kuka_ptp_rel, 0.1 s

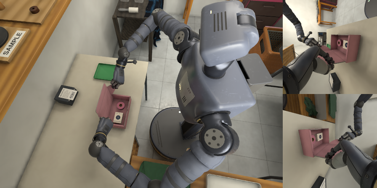R joints 36 72 -59 116 97 -29 -95, 481 -219 166, 66 13 -74, -21 98 -1, 0, tips 15 33 124, 23 46 124, 6 51 125, -10 40 60, -21 40 55. L joints 51 31 -58 84 101 -62 -118, 554 26 165, 48 -48 -74, 71 71 0, 1, tips 15 -35 124, 23 -48 125, 7 -54 125, -10 -40 61, -21 -40 55. Torso joints 764. Base. Camera 323 280 1031, -1 -43 -90, -99 12 -4

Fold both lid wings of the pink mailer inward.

R: PTP_REL {A1 -1.01, A2 -0.40, A3 0.14, A4 2.20, A5 -12.09, A6 0.82, A7 13.37}
R: SET_ring({ring_x 0.1, ring_y 0.4, ring_z -1.3})
R: SET_little({little_x -0.1, little_y 0.6, little_z -1.0})
L: PTP_REL {A1 -0.68, A2 0.89, A3 -0.67, A4 3.02, A5 -3.57, A6 3.42, A7 5.60}
L: GRIP(0.3)
L: SET_little({little_x -0.5, little_y 0.2, little_z -1.4})
